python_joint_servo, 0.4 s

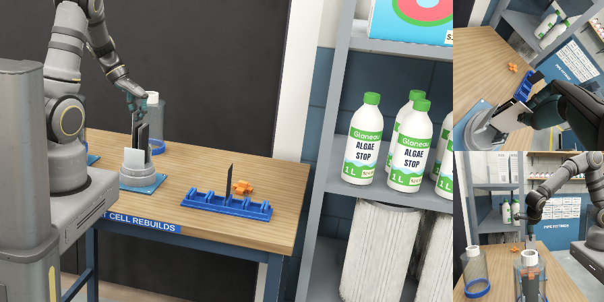R joints 16 14 30 115 -44 73 130, 414 -39 204, 1 0 -100, -10 -99 0, 0, tips 13 33 104, 18 42 105, 3 43 105. Torso joints 583. Base. Camera -861 -577 657, 91 19 -37, 24 -97 8
arm.servo_j([0.286, 0.250, 0.518, 1.999, -0.770, 1.280, 2.275])
arm.gripper.move(0.000)
arm.move_thumb(0.013, 0.033, 0.104)
arm.move_index(0.018, 0.042, 0.105)
arm.move_middle(0.003, 0.043, 0.105)
torso.move(0.583)
base.move(0.000, 0.000, 0.000)

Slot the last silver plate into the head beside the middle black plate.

arm.servo_j([0.276, 0.280, 0.511, 2.014, -0.791, 1.256, 2.309])
arm.move_thumb(0.019, 0.063, 0.088)
arm.move_index(0.016, 0.025, 0.097)
arm.move_middle(0.004, 0.034, 0.100)
